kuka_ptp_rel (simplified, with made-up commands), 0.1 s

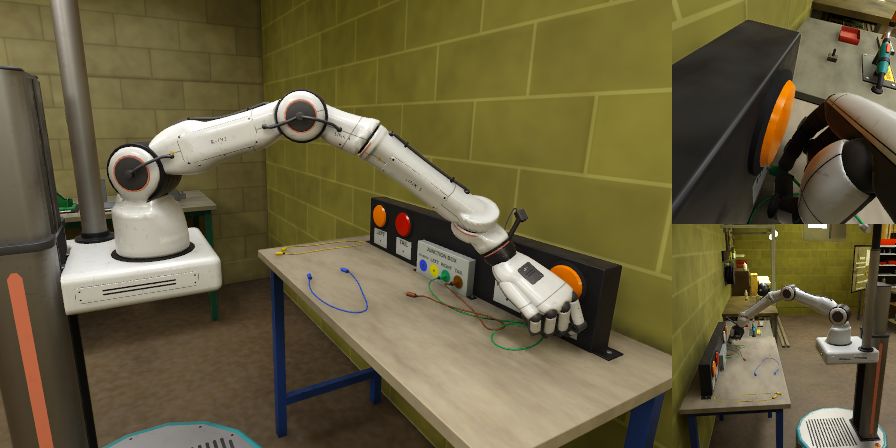R joints 30 65 60 -55 28 100, 797 -463 23, 43 6 -90, 2 -100 -6, 0, tips 24 53 154, 27 79 156, 9 64 89, -15 61 79, -31 60 71. Torso joints 526. Base. Camera 23 -972 452, 44 87 -24, 89 -45 1

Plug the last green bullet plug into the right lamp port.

PTP_REL {A1 -0.16, A2 0.26, A3 -0.55, A4 0.27, A5 0.34, A6 -0.38}
